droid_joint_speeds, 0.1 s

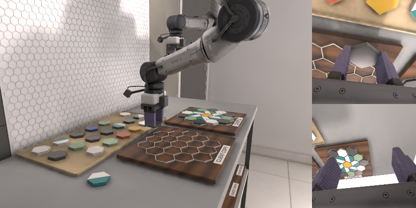R joints 14 57 -64 137 35 -88 71, 230 -230 266, 0 0 -100, 0 -100 0, 94. L joints -36 5 -12 106 -3 -69 14, 128 190 61, 0 0 -100, 1 -100 0, 47. Torso joints 678. Base. Camera -243 872 309, 46 -86 -23, -88 -47 0

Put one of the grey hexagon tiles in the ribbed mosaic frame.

[0.00, 0.01, 0.00, 0.00, 0.00, 0.00, 0.00, 0.00, -0.10, 0.05, -0.01, -0.09, 0.00, 0.18, -0.02, 0.61, 0.000, 0.000, 0.000, 0.00]
